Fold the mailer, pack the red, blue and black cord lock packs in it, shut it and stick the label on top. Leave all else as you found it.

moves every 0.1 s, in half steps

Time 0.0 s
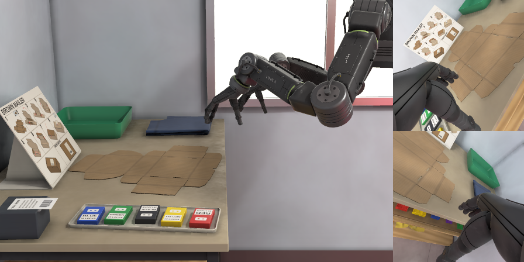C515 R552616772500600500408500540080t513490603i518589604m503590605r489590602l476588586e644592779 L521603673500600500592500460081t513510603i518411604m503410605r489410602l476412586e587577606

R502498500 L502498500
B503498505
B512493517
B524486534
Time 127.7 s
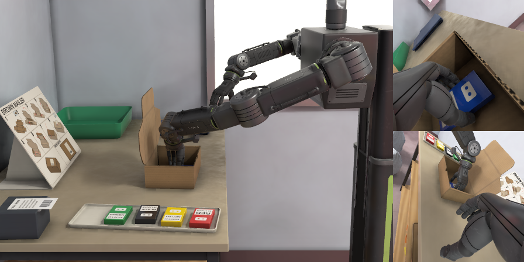C515 R525617773497600496434495425062t513502604i517576606m503577605r489577602l477578590e605559828 L484653712500600500495500400053t512494604i517428606m503428605r490429602l477432592e539587650

Lt500501500i500498500m500497500r500497500l500497500
Lt500502500i500497500m500497500r500497500l500496500
Lt500504500i500496500m500496500r500495500l500492499
L504498498
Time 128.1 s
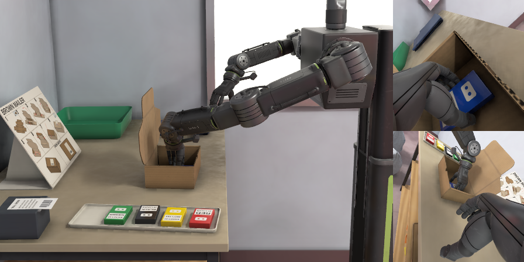C515 R525617774497600496434495425062t513502604i517576606m503577605r489577602l477578590e605559828 L484653712500600500495500400060t512497604i517424606m503424605r490424602l477425592e539587650

Lr500498500
Ll500498499
hold
hold
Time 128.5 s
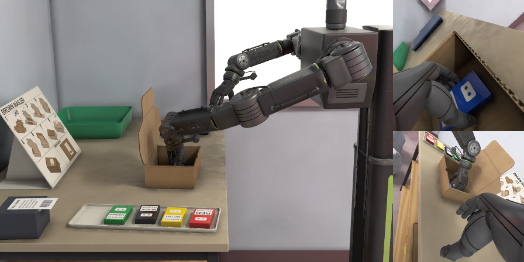C515 R525617773497600496434495425062t513502604i517576606m503577605r489577602l477578590e605559828 L484653712500600500495500400063t512499604i517423606m503423605r490423602l477422590e539587650

L504456498
L508414496t501499500l500501501
L512386482500498500500
L516388462500494500500l500501500e487448412
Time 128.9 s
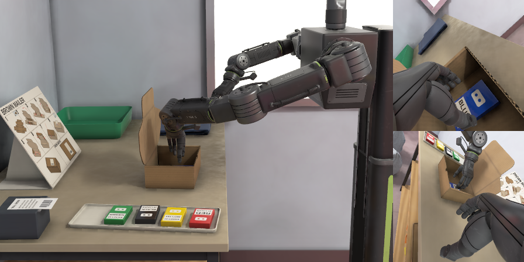C515 R525617774497600496434495425062t513502604i517576606m503577605r489577602l477578590e605559828 L485640711500600500495500400062t513498604i517423606m503423605r490423602l477422591e537583642

L513414432502486500500l500499500e499458398
L509446404502480498500e511468390
L503474384502474498500l501500500e523484390
L500488374500472498500l500501500
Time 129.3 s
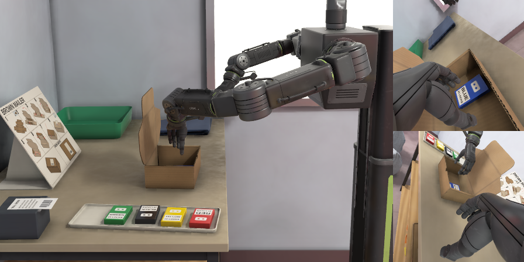C515 R525617773497600496434495425062t513502604i517576606m503577605r489577602l477578590e605559828 L486631695499600501507501400062t513498604i517423606m503423605r490423602l477422591e538577624

L498492370500470498500
L498494370500470498500l500499500
L498496372500470498500l500501501
L498498372500470500500l500501500e547488421
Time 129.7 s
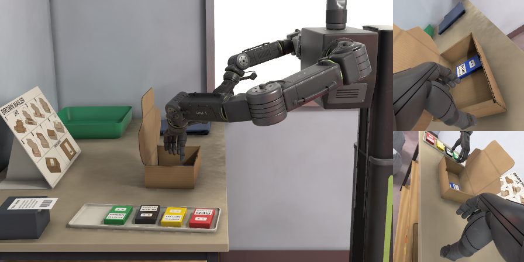C515 R525617773497600496434495425062t513502604i517576606m503577605r489577602l477578590e605559828 L485630674500600501525501403062t513498604i517423606m503423605r490423602l477422591e546576607

L498498374500470500500l501500500
L502496378500470500500l500499500
L511498394500466498500
L523500412498460500500
